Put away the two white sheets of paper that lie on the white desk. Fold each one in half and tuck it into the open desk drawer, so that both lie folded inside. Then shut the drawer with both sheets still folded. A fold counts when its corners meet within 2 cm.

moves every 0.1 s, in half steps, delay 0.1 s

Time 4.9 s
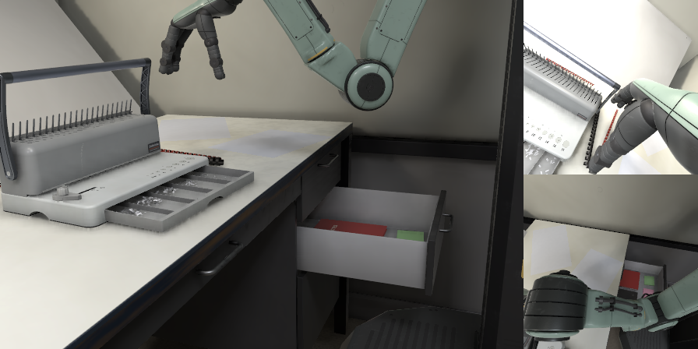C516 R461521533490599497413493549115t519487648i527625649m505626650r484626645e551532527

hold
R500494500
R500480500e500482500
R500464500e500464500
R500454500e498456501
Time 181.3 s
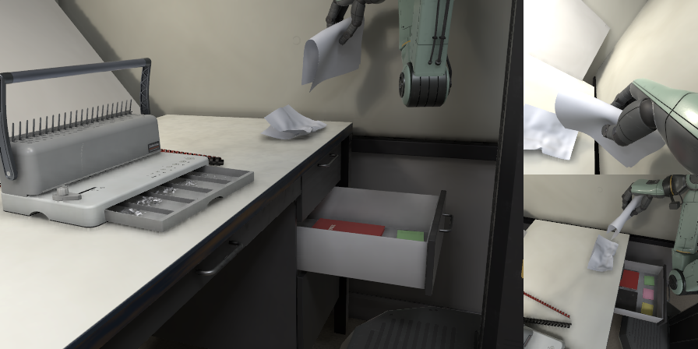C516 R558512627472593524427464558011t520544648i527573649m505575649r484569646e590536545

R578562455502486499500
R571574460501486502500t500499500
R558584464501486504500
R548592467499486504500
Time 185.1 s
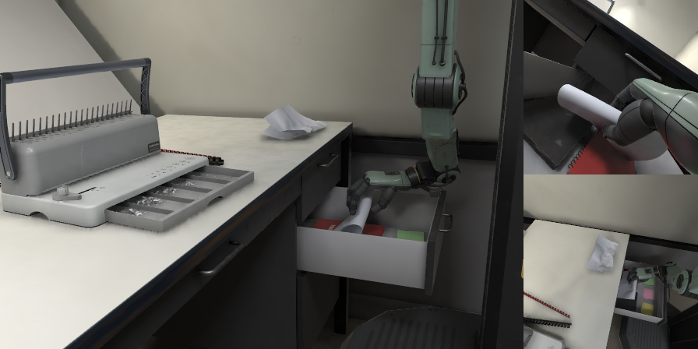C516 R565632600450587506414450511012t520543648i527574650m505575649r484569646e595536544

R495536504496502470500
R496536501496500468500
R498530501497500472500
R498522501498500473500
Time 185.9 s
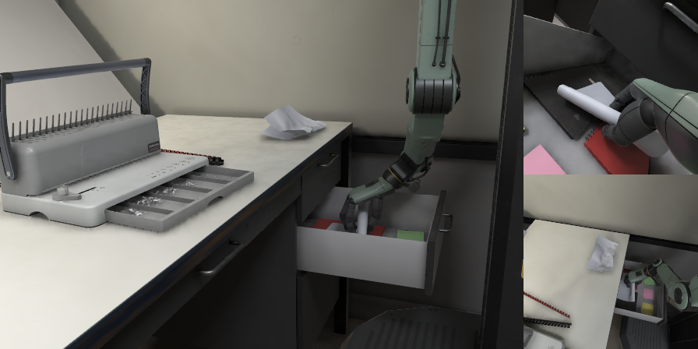C516 R566645600493600500401493513013t520543648i527574650m505575649r484569646e589537534

R498508501500500481500
R499506503500500487500
hold
hold
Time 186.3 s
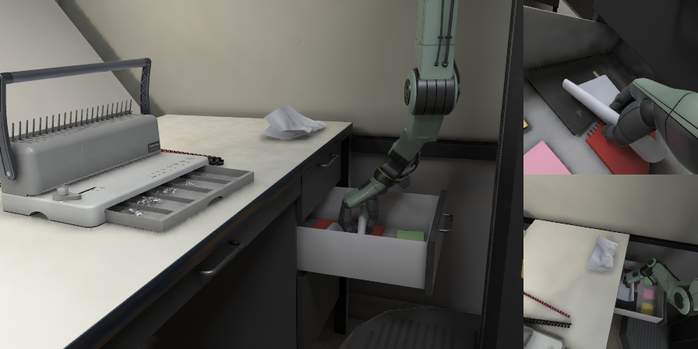C516 R566646600503600500401503513012t520543648i527574650m505575649r484569646e588537533

hold
R501502497
R503504497499500498500t500499500
R506502498t500492501i500507501m500507501r499508501
R508500499501500496500t500478501i500518501m500516501r499519501
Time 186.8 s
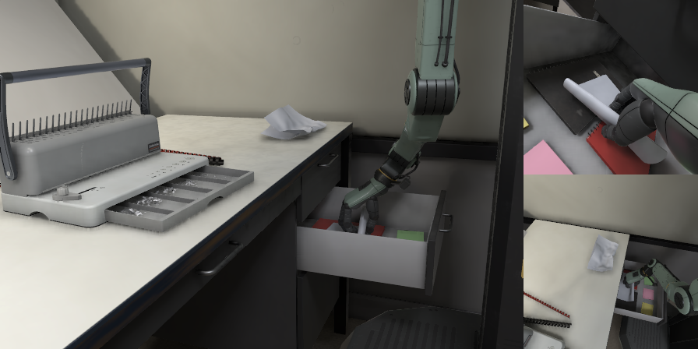C516 R566646600504600500401504513013t520542648i527574650m505575649r484569646e588537533

R510500499500500494500t500471501i500522501m500523501r500525500
R508502498498500494500t500476499i500524500m500516500r500525499
R508502498498500494500i500520499m500515499
R508502498500500494500t500495499i500517498m500511499
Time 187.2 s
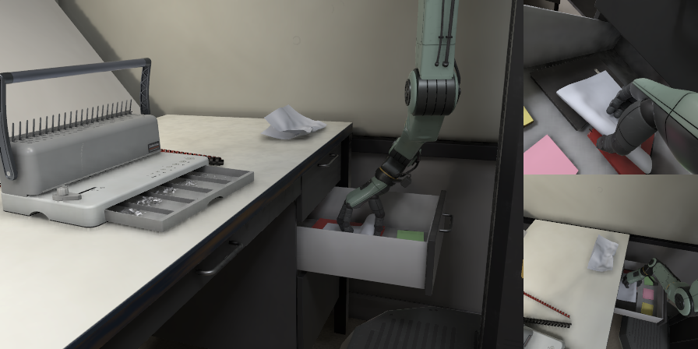C516 R568646600507600499401507513063t520514649i527596650m505596650r484598646e588537532

R508502498500500494500i500512499m500509500
R508502498498500492500
R508500499498500492500i501503500
R510500499500500494500i501500500m499500500
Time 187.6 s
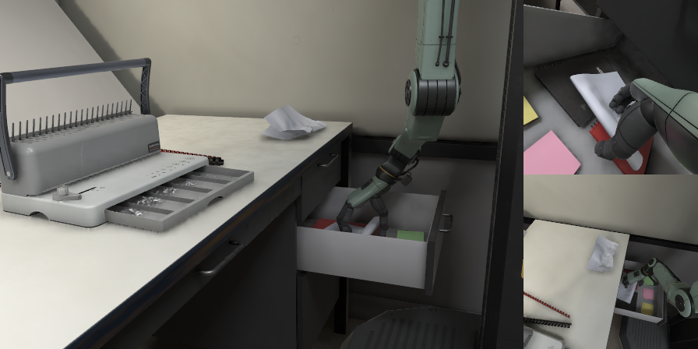C516 R570645600511599499401511513078t519511649i527609649m505607649r483602646e588537530

R510502497500500494500i500496500m499498500
R508500498498500492500i500493501m499497500
R508500498498500492500i500493501m500496501
R506500498500500494500i500494501m500496501
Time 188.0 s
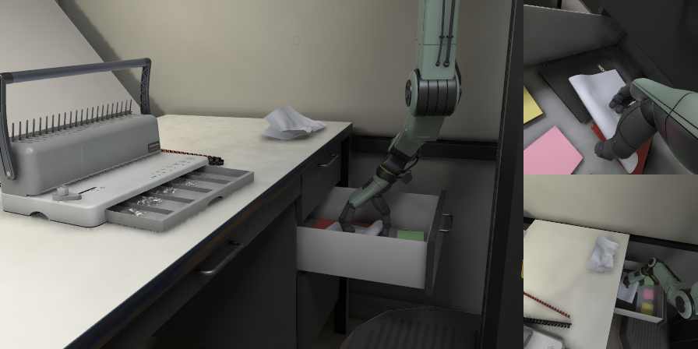C516 R572645599515599498402515513075t519511649i527605649m505605649r483602646e588537529

Ri500495500
Ri500496500
R500502500m501499500
Ri500500501m501500500
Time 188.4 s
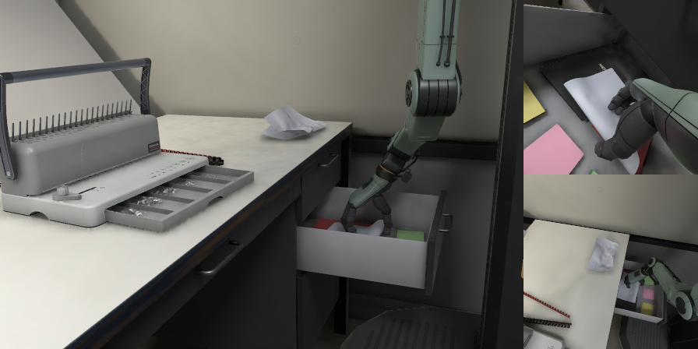C516 R573645599516599499402516513071t519511649i527600650m505602650r483602646e588537529

R500500500499500496500i500502500
R497498499496500487500
R494494500495500478500
R492494501498498473500i500502500
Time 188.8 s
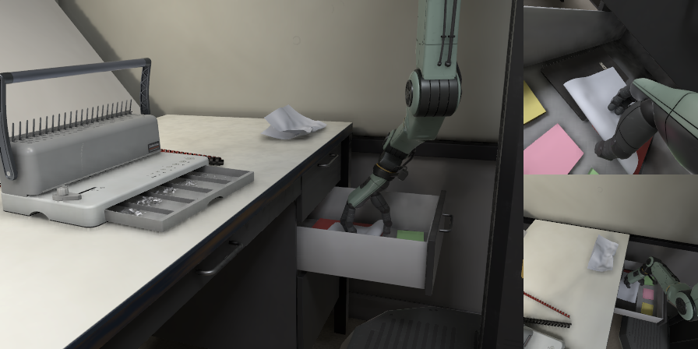C516 R572644599525597496404525513071t519511649i527601650m505602650r483602646e588537528

R490494501497500472500
R490494501498500473500
R492496502497500478500t500502500i500498500m500498500r500498500
R494498502498500486500t500505500i500494500m500495500r500495500
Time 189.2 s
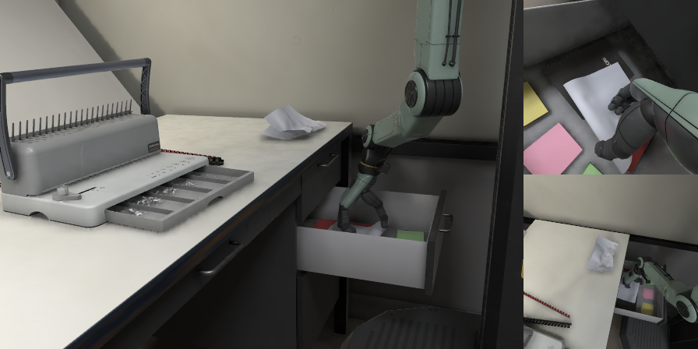C516 R571642599543590495411544512071t519511649i527601650m506601650r483602646e588537529

R496502499t500509500i500491500m500492500r500492500
R496502499t500511500i500490500m500490500r500490500
R494502502t500504500i500495500m500495500r500495500
R494502502t500503500i500496500m500495500r500495500
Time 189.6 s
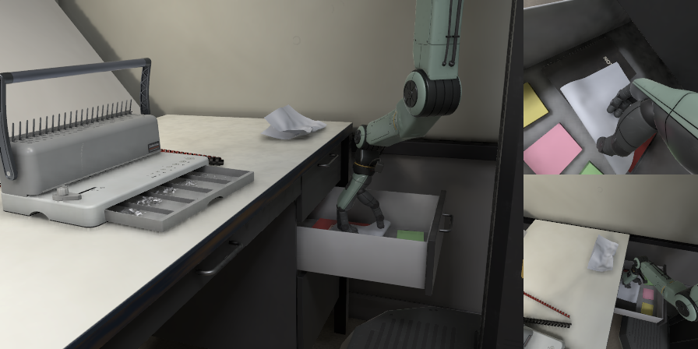C516 R570642599545589494412546512051t520521649i527590650m506592650r484592646e587537530

R494502502t500502500
R494502502t500501500m500499500r500495500
R496502501t500506499i500496499m500498499r500494500
R496502501t500502500i500500501m500499500r500500499
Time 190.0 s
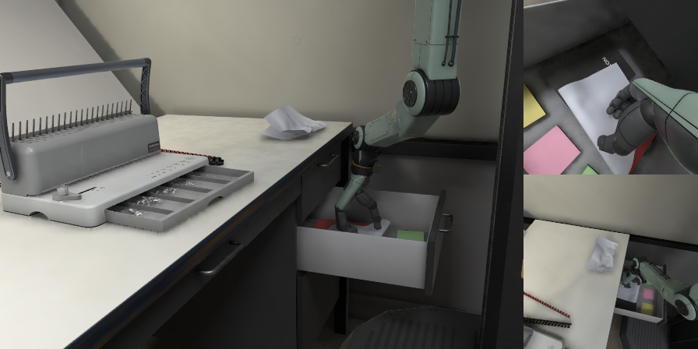C516 R569643600545589494412546512047t520523649i527588650m506589650r484587646e587537531

R496502501t500502500i500499500r500499500
R496502501t500499500i500502500r500503500
Rt500499500i500501500r500502500
hold
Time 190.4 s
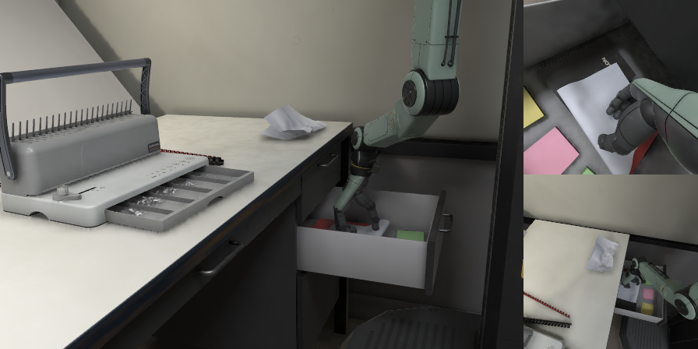C516 R568643600545589494412546512045t520524648i527588650m506589650r484588646e587537531

R499500498
hold
hold
R504502501501500510500
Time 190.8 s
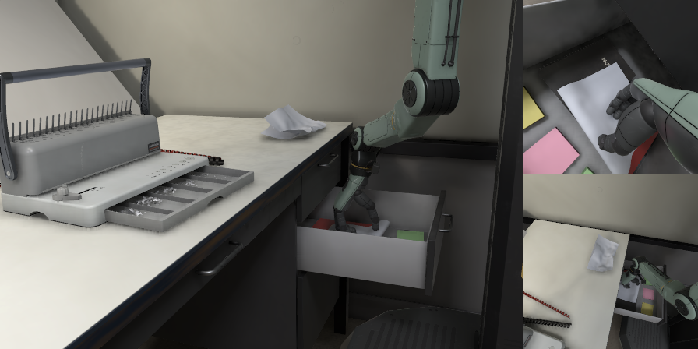C516 R568643600545589494412546512045t520524648i527588650m506589650r483589645e587537531

R506504500502500520500
R506506500504500526500i500501500
R504508501505500528500
R499508503503500528500i500502500
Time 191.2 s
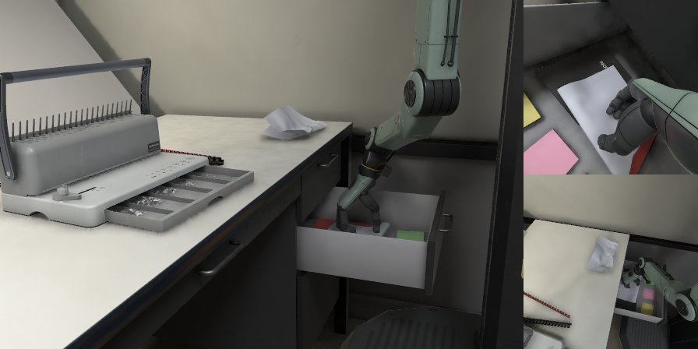C516 R569645600528596497405528513045t520524648i527587650m506588650r483589645e588537529

R496508506503500528500
R494508506504500526500
R494508506504500524500i501503500
R496508506502500520500
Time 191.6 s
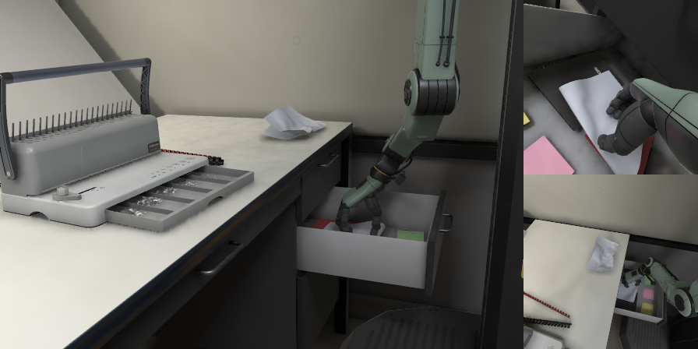C516 R566646601507600500401507513045t520523648i527588650m506588650r483589645e588537533

R495506504502500518500
R497506503501500515500i500503501m499501500
R499504503501500508500i500501501
R500506500501500504500i499499500
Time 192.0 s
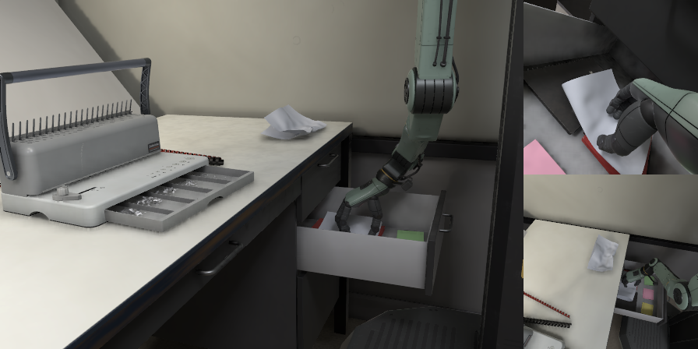C516 R566646602497600501401497513048t521522648i528591650m505589650r483589645e589537536

Rt499503500m500499500r500497500
Rt499507499i499496499m500497499r500495500
R497506499t499508499
Ri500497500
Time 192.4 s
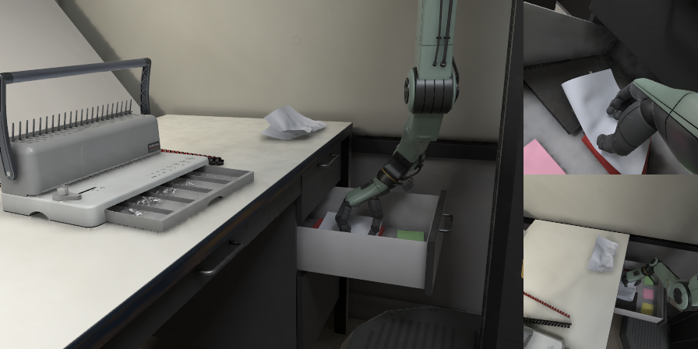C516 R566646602497600501401497514043t521525648i527587650m505587649r483585645e589537536

Rr500498500
Rt499504500m500499500
Rt499502501r500498500
Rm500499501
Rt499500500r500498500
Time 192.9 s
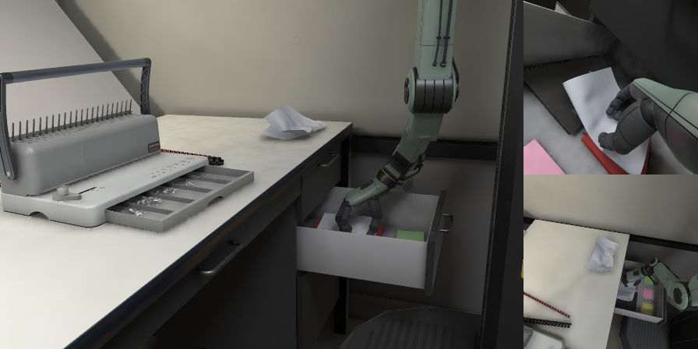C516 R566646602496600501401496513039t520527649i527586650m505585650r484582645e589537536

Rt499501500m500499501
R501498497t499500500r500498500
R503480497499498504500
R506458498500498506500m500499500
R510444497500498506500t500497500i500502500m500503500r500508500
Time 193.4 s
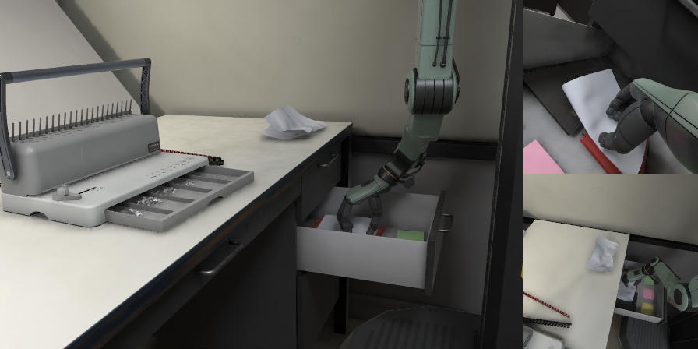C516 R566642602494600501401494513039t519527648i527586650m505584650r484580645e588537533

R504446488500492506500t500496500i500503500m500504500r500509500
R492466469499482504500
R482482451499474504500
R474492439499468504500
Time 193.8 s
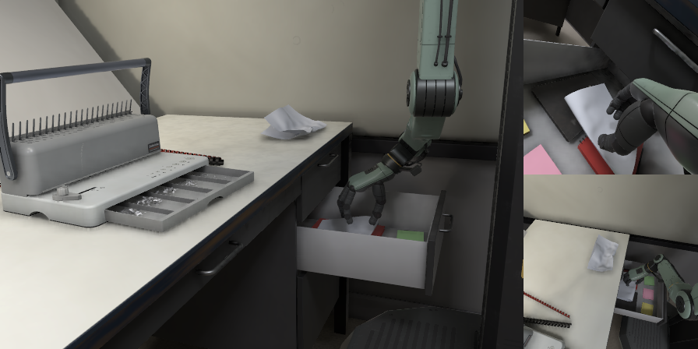C516 R565633596490599501401490500046t519524648i527589650m505588650r484589645e587537527

R471498436499466504500
R474500439497468503500
R477498451497474503500
R484498465499480503500
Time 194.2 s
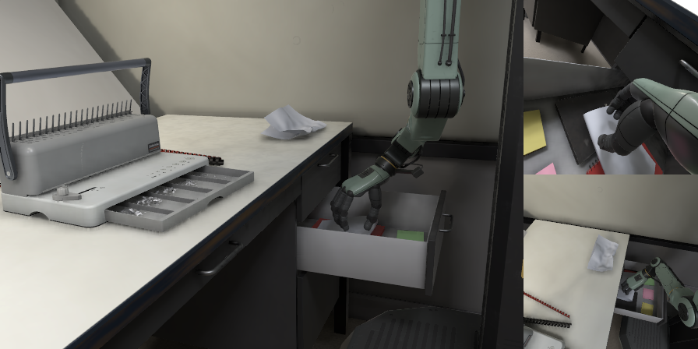C516 R559633583488599497404487477046t519524648i527589650m505588650r484589645e587537522

R491498480499488503500
R497500490
R499500498
hold
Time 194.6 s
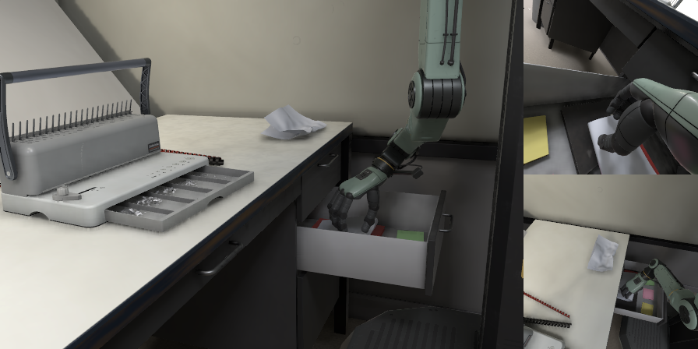C516 R558632580487599496405486472046t519524648i527589650m505588650r484589645e587537521

hold
R491516499501500497500
R483534499503500495500
R484540497503500495500
R491538497501500496500
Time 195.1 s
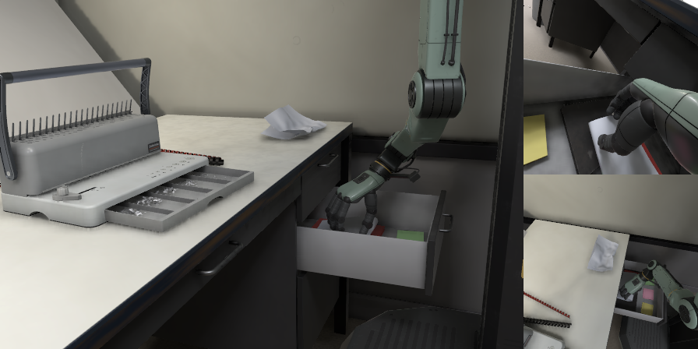C516 R555637580489599497405489472046t519524648i527589650m505588650r484589645e588537523

R495534497501500497500
R499528498501500497500
R501524497501500497500
R501518497
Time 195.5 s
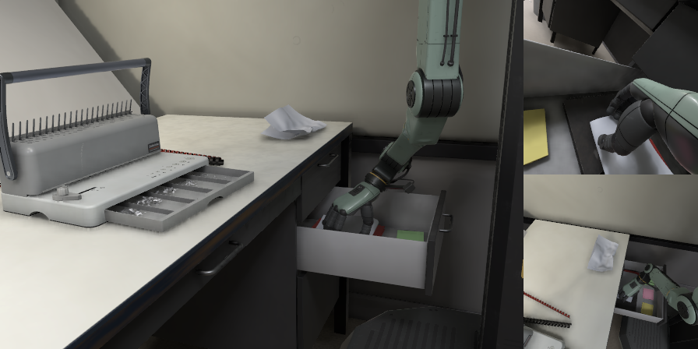C516 R555645579492600498404492472046t519524648i527589650m505588650r484589645e588537527

R502510499
hold
hold
hold
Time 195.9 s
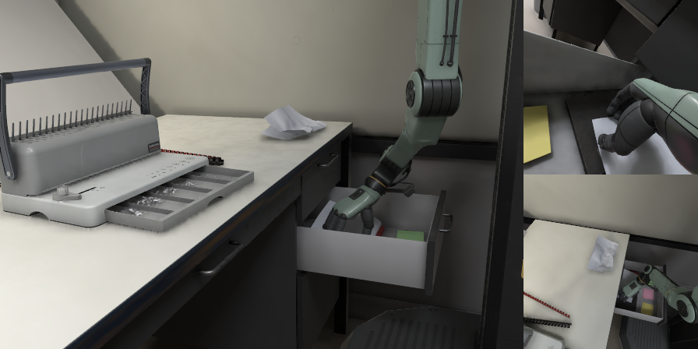C516 R555646579493600498404492472045t520525648i527589650m505588650r484589645e588537527

Rt500498501
hold
hold
R499502498
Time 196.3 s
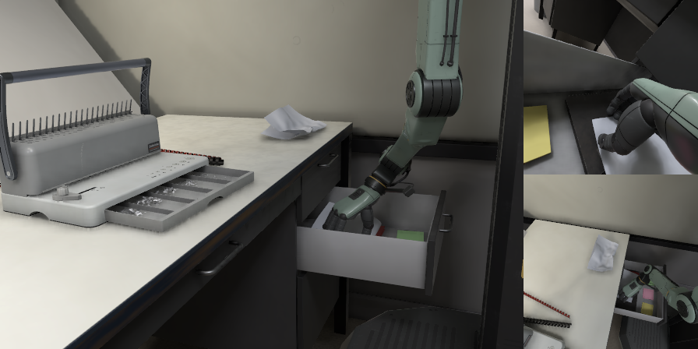C516 R555646579493600498404493472045t520525649i527589650m505588650r484589645e588537527

R501486497499500503500
R504464499499500504500t500497500
R504448501499500504500t500499500
R508446504497502505500t500501500
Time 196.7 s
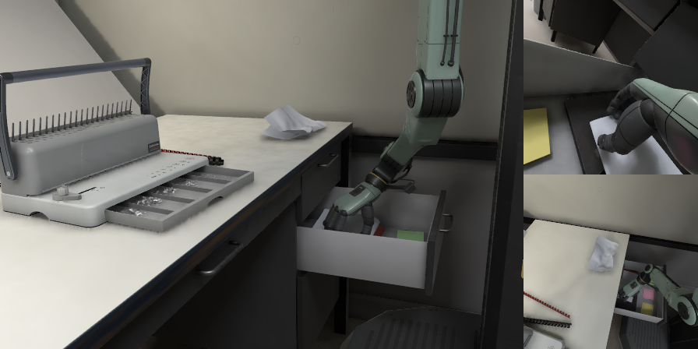C516 R555641579491600498405491472047t519522649i527589650m505588650r484589645e588537523

R516456522497508505500
R523470543499516503500
R529482562500524500500
R533492575499530498500
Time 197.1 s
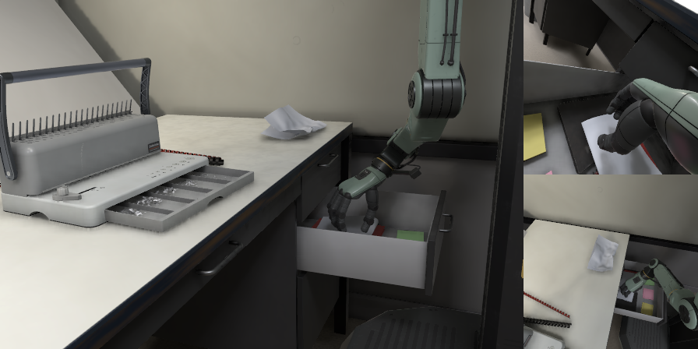C516 R559632586488599498403488481046t520524649i527589650m505588650r484589645e587537524

R536496579499534498500
R536496579499532498500
R535496575499530498500
R531498568501528497500
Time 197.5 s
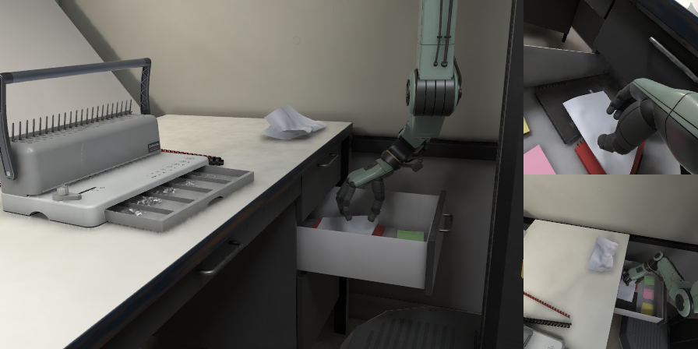C516 R567631603489599500401489505046t520524649i527589650m505588650r484589645e589537534

R523498551502522499500
R516498535502514499500
R508500516
hold
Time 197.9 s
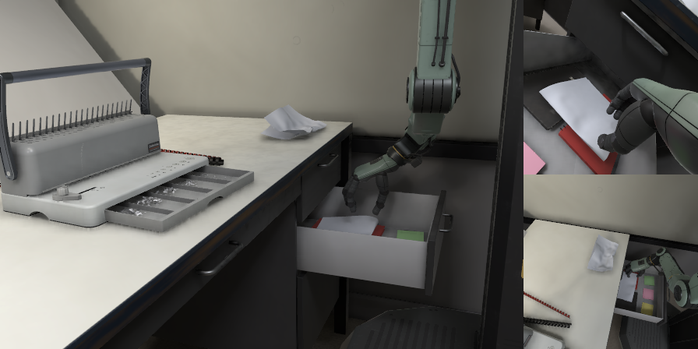C516 R572631613489599502403489519046t520524649i527589650m505588650r484589645e590537538

R500500500
hold
R500502500500502500500
R496518501499502498500
R491534505
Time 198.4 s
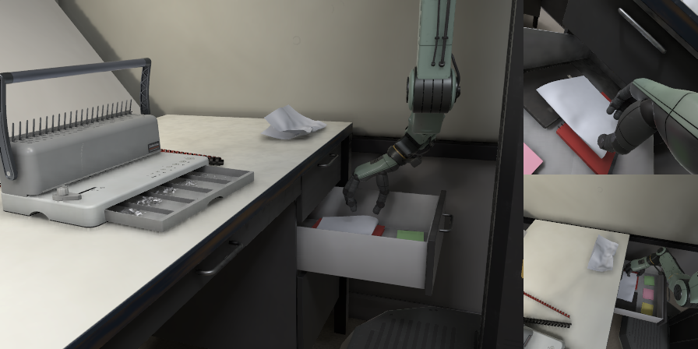C516 R572632614490599502403489520046t520524649i527589650m505588650r484589645e590537539

R492542507499500496500
R496544506501500496500
R499540503
R503532501499500498500
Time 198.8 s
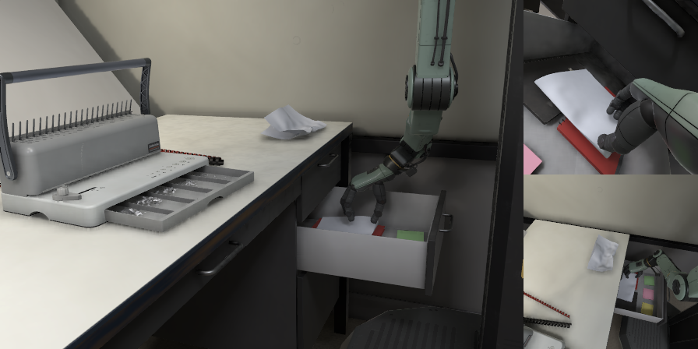C516 R570641615492600502402492520046t520524649i527589650m505588650r484589645e591536546

R504526499
R502520499
R501512497
hold
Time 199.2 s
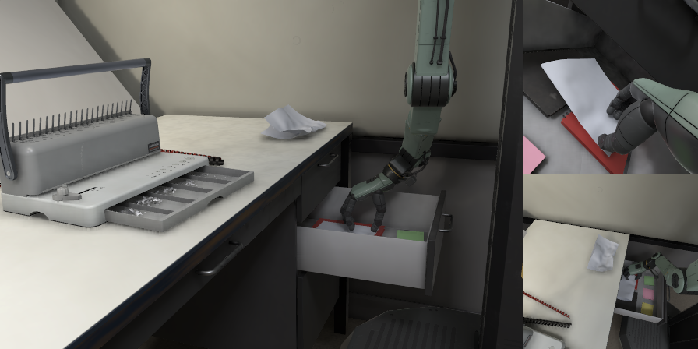C516 R571646615493600501402493520045t520524649i527589650m505588650r484589645e592535550

Rt499499500
hold
hold
Rt499498500
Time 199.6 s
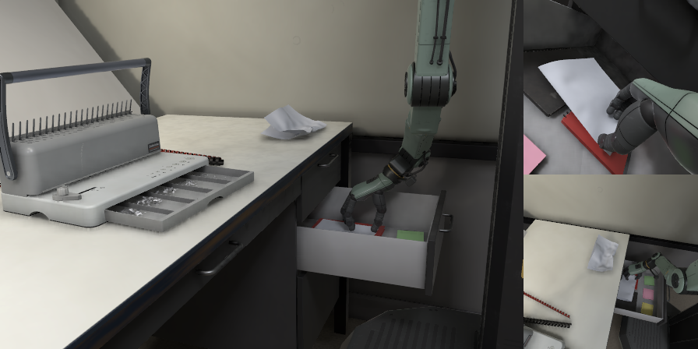C516 R571646615494600501402493520045t520525649i527589650m505588650r484589645e592535549

hold
R500496500
R502478499t499498500
R504458499501500504500t500499500
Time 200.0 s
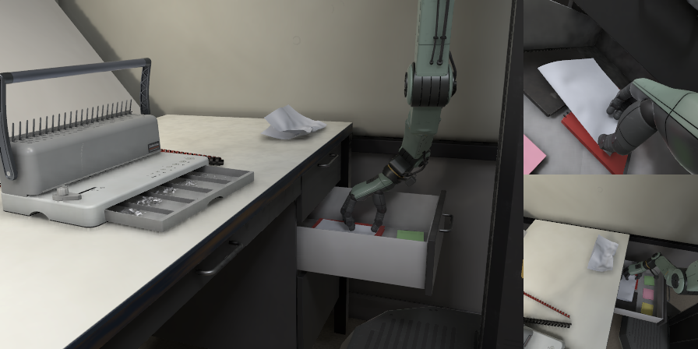C516 R571645615493600501402493520046t519523649i527589650m505588650r484589645e592536547

R503448497502500506500
R507444496502500506500t501501500
R515444493501498508500
R526442489502498512500
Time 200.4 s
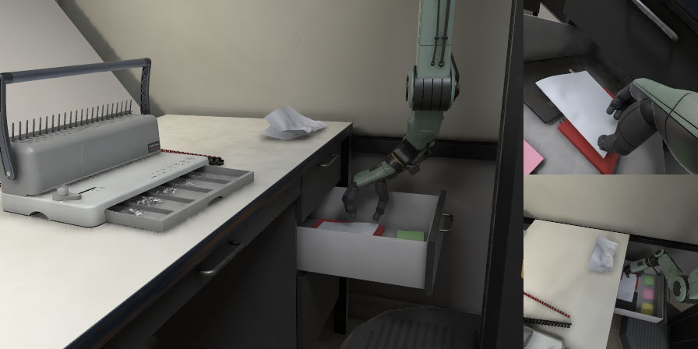C516 R572633614490599503403489520046t519523649i527589650m505588650r484589645e590537539

R542438486503498516500
R551440481502496518500
R551442483502496518500
R544450486501498516500
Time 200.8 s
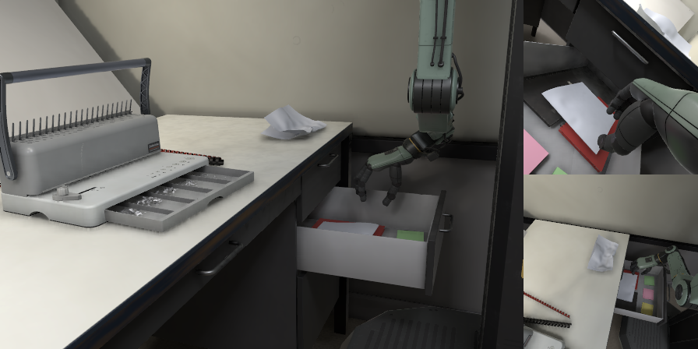C516 R581620611477597505404476517046t520523649i527589650m505588650r484589645e591537537

R532464489500498513500
R521478493
R510490497499498503500
hold
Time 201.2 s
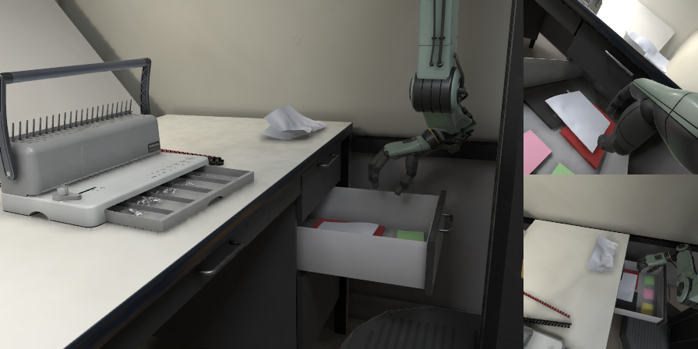C516 R587613609470595506406469516046t520523649i527589650m505588650r484589645e593537537

hold
R500496500
R500486500e500484500
R499474498e500472500
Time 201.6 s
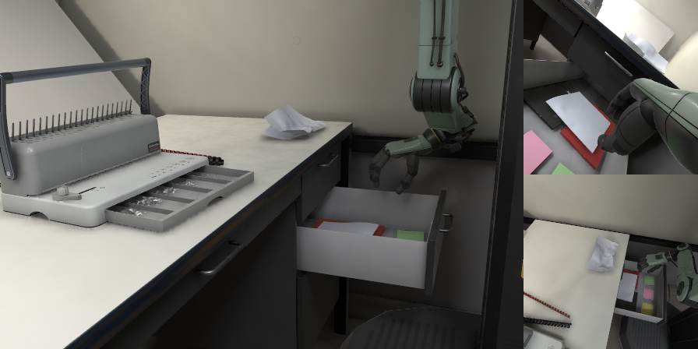C516 R587612609469595505406469516046t520523649i527589650m505588650r484589645e593536538

R500474500e500470500
R500486500e500482500
R500496500
hold
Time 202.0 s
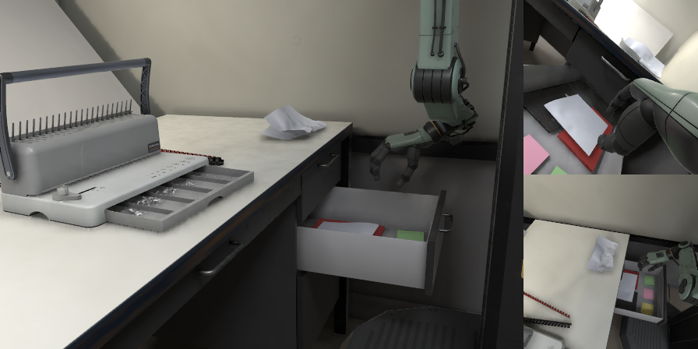C516 R587608609469595505406469516046t520523649i527589650m505588650r484589645e593531538

hold
hold
R498488501497506497500t500498500i500502500m500503500r500503500
R498478501494510496500t500494500i500506500m500506500r500506500
R497466503494516494500t500491500i500509500m500509500r500509500
